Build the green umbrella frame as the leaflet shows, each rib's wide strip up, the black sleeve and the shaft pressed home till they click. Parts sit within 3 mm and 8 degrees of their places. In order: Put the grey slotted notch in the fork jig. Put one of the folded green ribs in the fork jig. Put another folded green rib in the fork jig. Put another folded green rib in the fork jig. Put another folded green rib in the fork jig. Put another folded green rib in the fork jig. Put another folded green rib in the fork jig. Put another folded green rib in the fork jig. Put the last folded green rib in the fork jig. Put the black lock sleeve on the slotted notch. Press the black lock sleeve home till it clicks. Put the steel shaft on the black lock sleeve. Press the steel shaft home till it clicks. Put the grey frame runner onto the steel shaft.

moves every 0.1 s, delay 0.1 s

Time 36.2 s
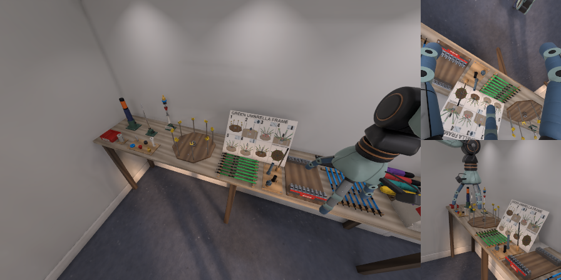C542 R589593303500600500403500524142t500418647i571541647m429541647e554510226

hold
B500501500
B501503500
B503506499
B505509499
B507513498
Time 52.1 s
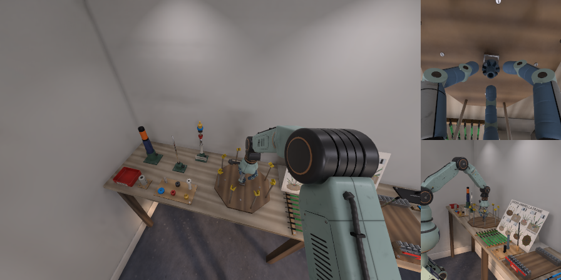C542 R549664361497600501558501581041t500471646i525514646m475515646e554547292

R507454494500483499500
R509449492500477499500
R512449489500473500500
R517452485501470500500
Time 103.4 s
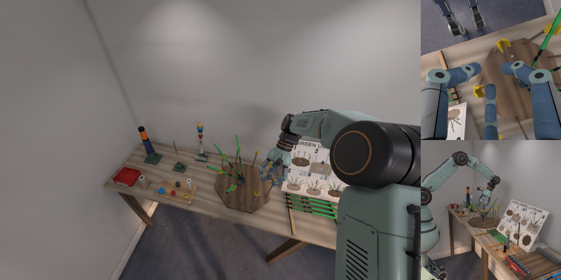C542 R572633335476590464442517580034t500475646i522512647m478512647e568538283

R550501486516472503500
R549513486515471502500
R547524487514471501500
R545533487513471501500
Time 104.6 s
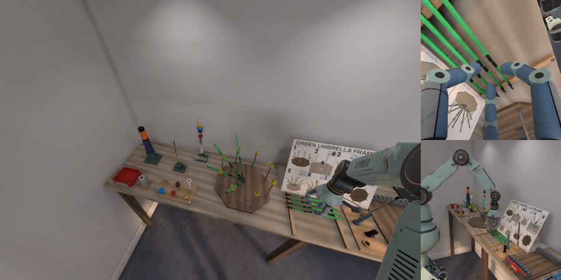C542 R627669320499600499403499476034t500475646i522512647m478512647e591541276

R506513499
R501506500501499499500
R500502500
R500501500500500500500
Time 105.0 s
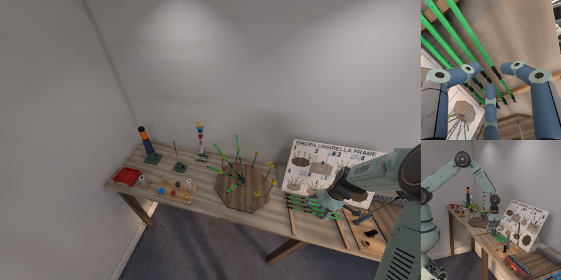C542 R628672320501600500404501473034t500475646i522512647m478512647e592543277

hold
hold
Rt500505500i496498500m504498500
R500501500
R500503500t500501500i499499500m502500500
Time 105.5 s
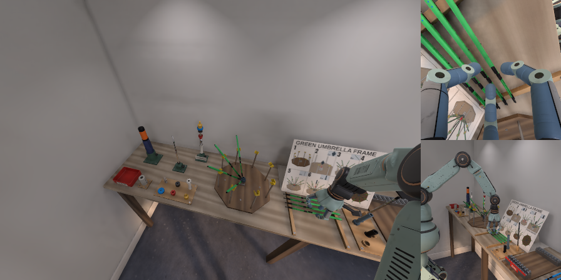C542 R628673320501600500404501473030t500477646i520512647m479511647e592543277

R500503500t500504499i494496498m507497498
R500503500t500500501i499500500m501500500
R500503500t500505498i494497497m506496497
R500504500t500499501i501501501m498500501
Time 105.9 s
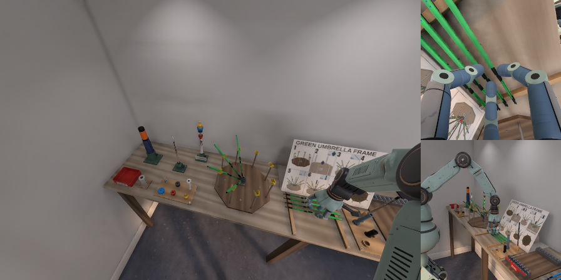C542 R628674320501600500404501473023t500480647i517510646m484510646e593544278

R500503500t500499500m498501501
R499503500
R500503500
R500503500
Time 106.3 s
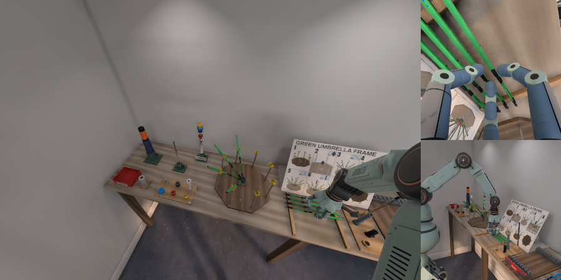C542 R628676320501600500404501473024t500479646i517510647m483510646e593545279

R500504500
R500506500
R500507500
R500508500
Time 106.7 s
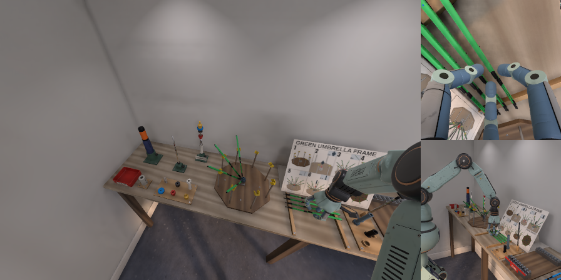C542 R628678320501600500404501473025t500479646i517510647m482510647e594546279

R500508499
R499506498
R499504498
hold
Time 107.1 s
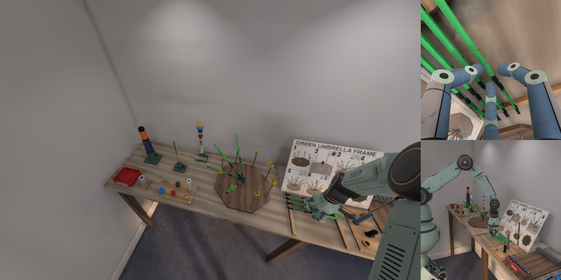C542 R628681319501600500404501473025t500479646i517510647m482510647e594548280

hold
hold
Ri496498500
hold
hold
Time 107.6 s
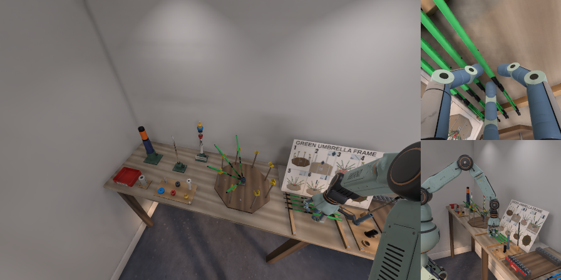C542 R628681319501600500404501473023t500479646i515509647m482510647e594548280

Ri496498500
Ri496497500
Ri495497499
Ri495497498
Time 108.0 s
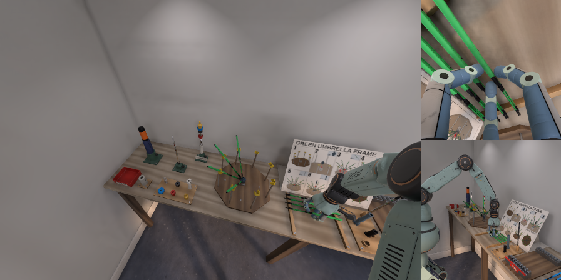C542 R628681319501600500404501473020t500479646i511506647m482510647e594548280

Ri494497498
Ri494497498
Ri495497498
Rt500501500m502501500
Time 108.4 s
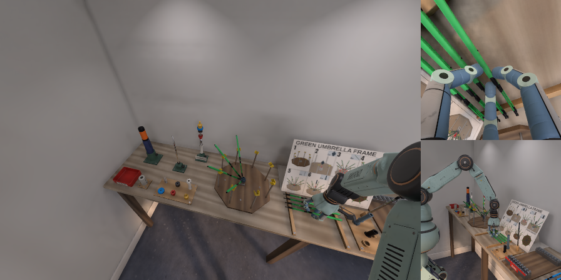C542 R628681319501600500404501473019t500479646i509505647m481510647e594548280

hold
hold
R500498500
R500494500500501500500
R498487500499502500500
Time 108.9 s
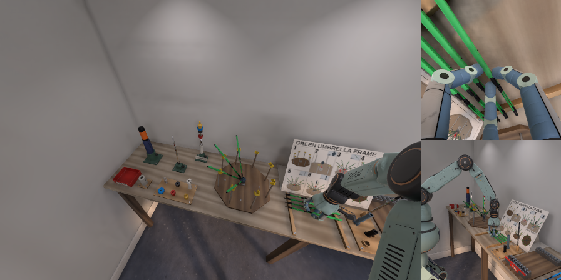C542 R628680319501600500404501473019t500479647i509505647m481510647e594547280

R496479501498503500500
R492470502496506499500
R488460504494509499500
R484452505491512498500
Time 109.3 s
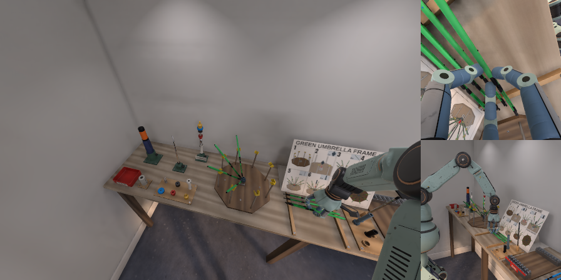C542 R625670320502600496402501480019t500479647i509505647m481510647e588540277

R481446506489515497500
R479443506489517496500
R477442506489518496500
R474447507488518495500
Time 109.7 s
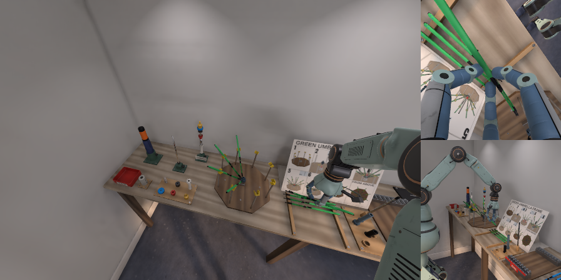C542 R617646322504598481400505502019t500479647i509505647m481510647e579532273

R470454509488517494500
R463465511488517494500
R456475512488517493500
R447486513488516492500
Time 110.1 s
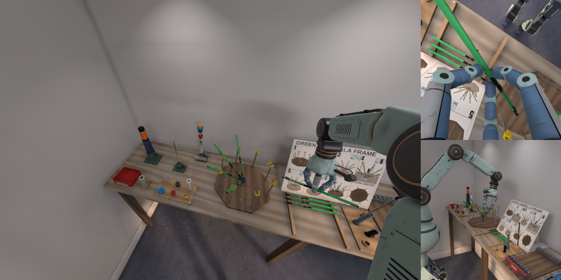C542 R603627325506593464405516527019t500479647i509505647m481510647e571532275

R443496514489516491500
R441503515489516490500
R442510515489515490500
R445518514490515490500
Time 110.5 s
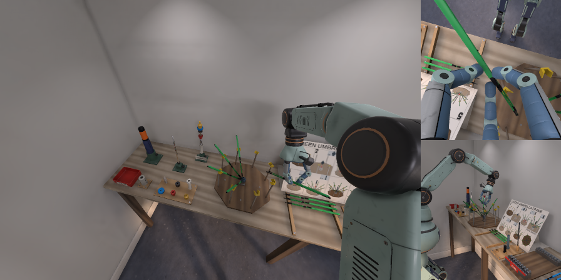C542 R579626331509585448417535543019t500479647i509505647m481510647e561540286

R448525513490514489500
R456530510491512490500
R466532508493510492500
R477529506496507494500
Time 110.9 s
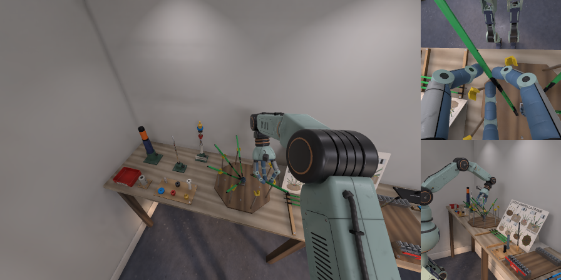C542 R558636335510575434434554552019t500479647i509505647m481510647e553556298

R485523504497504496500
R492516501
R497510500500501500500
R500504500
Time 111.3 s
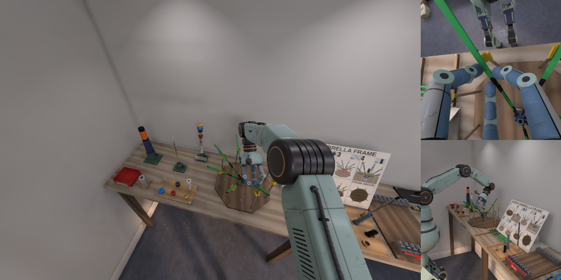C542 R552645337511571431440560553019t500479647i509505647m481510647e550563302

hold
hold
R500501501
R500503502
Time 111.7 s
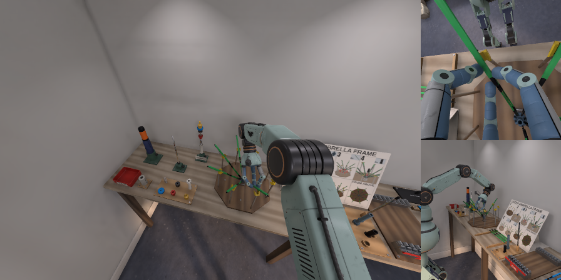C542 R552646337510572431440559553019t500479647i509505647m481510647e550563302

R501505502500500499500
R501506501501500499500
R500507500502500500500
R500508499502500500500
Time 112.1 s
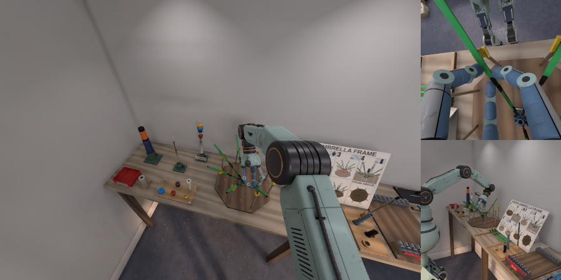C542 R552649338511573432440559554019t500479647i509505647m481510647e550564303

R500508498503500500500
R500508498504500500500
R500506498503500501500
R500504498502500501500
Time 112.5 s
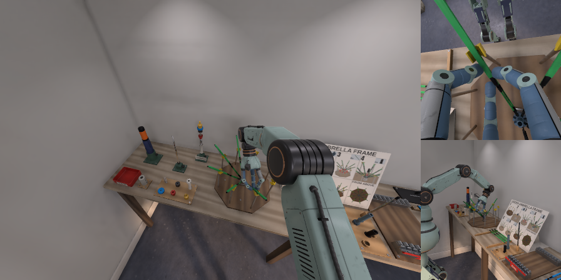C542 R552652337510575435440556556019t500479647i509505647m481510647e550562302

R501502499
hold
hold
Ri497498499
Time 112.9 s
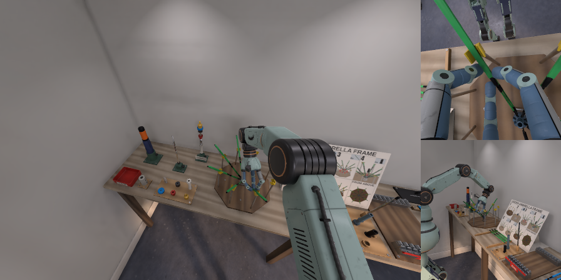C542 R552653337510576436440556557018t500479647i509505647m482510647e551562301

Ri499499500m501500500
Rt500499500i501501500m499501500
Rt500496500i502502499m497502500
Rt500494500i504503499m495503500
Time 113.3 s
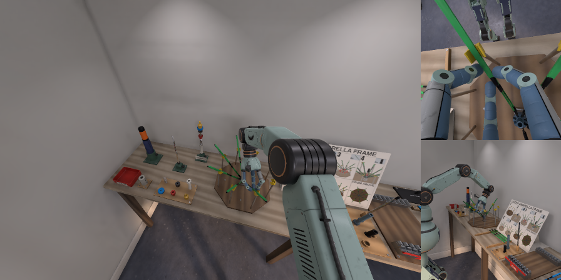C542 R552653337510576436440556557021t500478647i510506647m481510647e551562301

Rt500494500i513507500m495503500
Rt500499500i511506500m499501500
hold
hold
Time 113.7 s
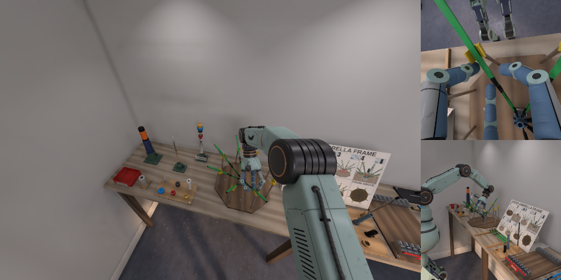C542 R552653337510576436440556557034t500474647i521512646m478512647e551562301

Rt500501500
hold
R500499502
R501496503
R502492504501499500500
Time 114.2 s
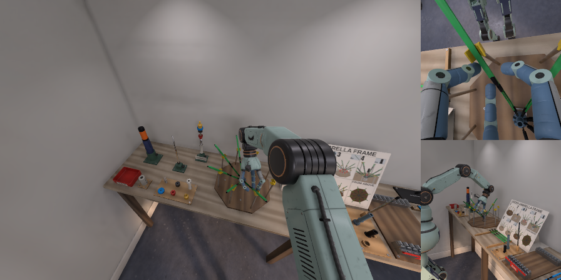C542 R552652337510576436440556557034t500475647i522513646m478512647e551562302

R505487506501498501500
R511481505502496504500
R519476503504493506500
R529470499507490509500
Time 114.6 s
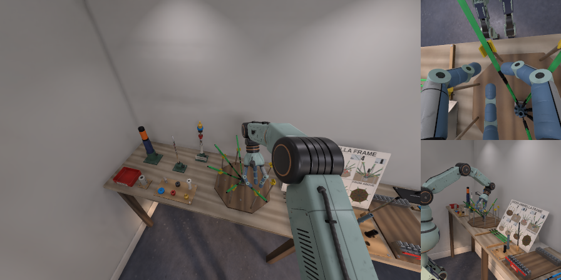C542 R557644339510579439433550555034t500475647i522513646m478512647e553557299

R537468495508487511500
R542473492510484512500
R545484490511483511500
R547498489510482510500
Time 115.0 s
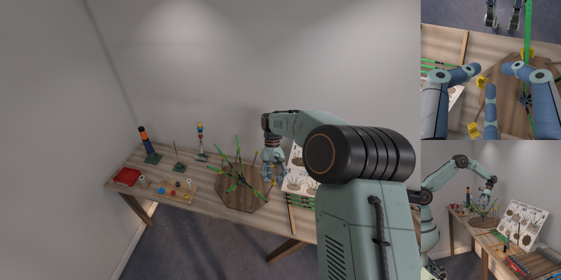C542 R574634337507588454415530544034t500475647i522513646m478512647e561541288

R549511489510481510500
R548523490511481509500
R547529490511481508500
R546532490511481507500
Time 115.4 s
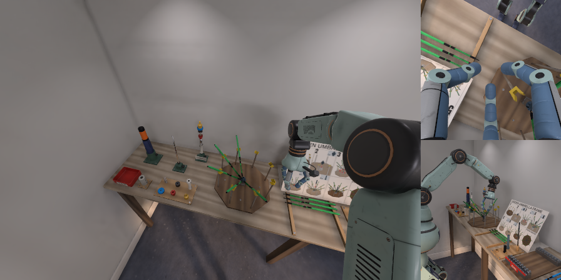C542 R596643332505595470403511521034t500475647i522513646m478512647e571537281

R545533490511481506500
R545533490511482505500
R544531491511482504500
R540531492510483503500
